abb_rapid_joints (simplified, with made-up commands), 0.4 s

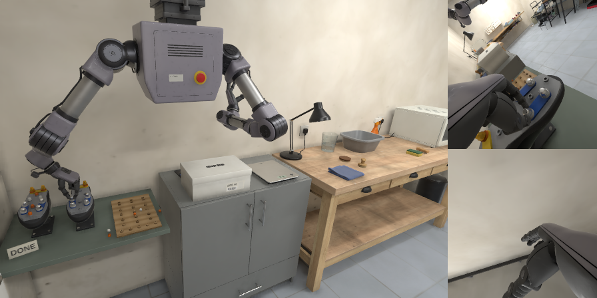R joints -46 18 140 42 64 -153, 237 -423 664, 2 -73 68, 82 40 41, 96, tips 15 -12 123, 26 105 124, 5 106 125, -16 106 122, -40 102 103. L joints -12 40 83 76 -86 -116, 247 440 190, 2 0 -100, 25 97 0, 3, tips 15 -33 124, 21 -58 125, 5 -45 62, -12 -43 55, -28 -40 51. Torso joints 755. Base. Camera -971 302 813, 83 -43 -34, -45 -89 3
T_ROB_R: MoveAbsJ [-46.5,17.6,139.5,41.9,64.0,-152.5], v10, fine, tool0;
T_ROB_R: g_MoveTo 96.0;
T_ROB_R: Set_thumb [15.0,-12.1,123.1];
T_ROB_R: Set_index [25.9,105.4,124.4];
T_ROB_R: Set_middle [5.0,106.3,125.3];
T_ROB_R: Set_ring [-16.1,106.2,121.7];
T_ROB_R: Set_little [-39.7,102.0,103.2];
T_ROB_L: MoveAbsJ [-12.5,40.2,83.3,76.4,-85.9,-116.2], v10, fine, tool0;
T_ROB_L: g_MoveTo 3.1;
T_ROB_L: Set_thumb [14.8,-33.2,123.9];
T_ROB_L: Set_index [21.4,-58.0,125.5];
T_ROB_L: Set_middle [5.0,-44.8,62.4];
T_ROB_L: Set_ring [-11.8,-42.6,55.5];
T_ROB_L: Set_little [-27.7,-40.1,50.5];
Set_torso [755.4];
Set_base [0.0,0.0,0.0];

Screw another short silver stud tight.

T_ROB_R: MoveAbsJ [-46.5,17.5,139.5,41.8,64.0,-152.4], v10, fine, tool0;
T_ROB_R: Set_thumb [15.0,-12.0,123.1];
T_ROB_L: MoveAbsJ [-2.7,27.4,80.0,44.4,-111.5,-152.5], v400, fine, tool0;
T_ROB_L: g_MoveTo 0.0;
T_ROB_L: Set_thumb [16.2,-46.1,119.9];
T_ROB_L: Set_index [20.5,-45.2,120.4];
T_ROB_L: Set_middle [5.0,-44.8,62.3];
T_ROB_L: Set_ring [-11.6,-42.6,55.4];
T_ROB_L: Set_little [-27.5,-40.2,50.5];
Set_base [0.0,-0.1,0.0];
